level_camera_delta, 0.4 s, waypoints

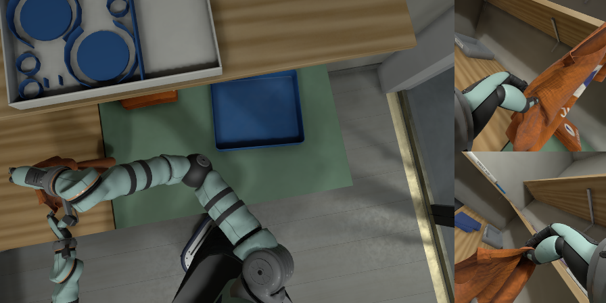R -460 708 27, -55 82 14, -80 -57 21, 0, tips 12 38 103, 19 42 105, 7 45 106. L -480 949 -45, 41 21 89, 91 0 -42, 0, tips 16 -39 102, 19 -49 106, 7 -44 104. Base. Camera 1244, 0 99 11, 100 0 0

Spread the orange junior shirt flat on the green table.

R499500499500500500500t505530481i497479487m497488493 L500499500t502473483i497525487m498509495 B500500500
